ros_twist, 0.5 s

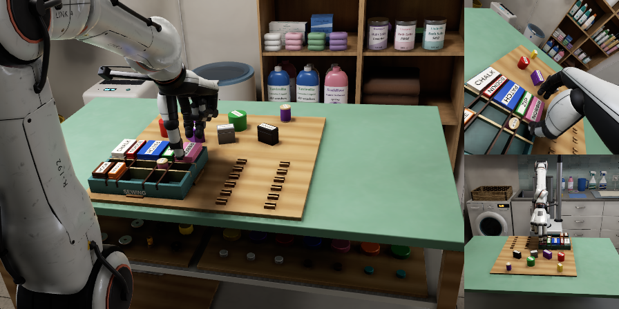R 575 35 81, 1 -1 -100, 100 -1 1, 76, tips 22 17 177, 34 114 178, 9 114 177, -14 61 81, -31 59 73. Base. Camera -332 -343 559, 84 26 -47, 25 -97 -8

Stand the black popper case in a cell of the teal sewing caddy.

twist: {linear: {x: 0.003, y: -0.004, z: 0.008}, angular: {x: 0.00, y: 0.00, z: -0.01}}
gripper: {position: 0.074}
thumb: {thumb_x: 0.000, thumb_y: 0.007, thumb_z: 0.000}
index: {index_x: 0.000, index_y: -0.005, index_z: 0.000}
middle: {middle_x: 0.000, middle_y: -0.003, middle_z: 0.002}
ring: {ring_x: 0.000, ring_y: -0.008, ring_z: 0.019}
little: {little_x: 0.001, little_y: -0.004, little_z: 0.017}
cmd_vel: {linear: {x: 0.000, y: 0.000}, angular: {z: 0.000}}
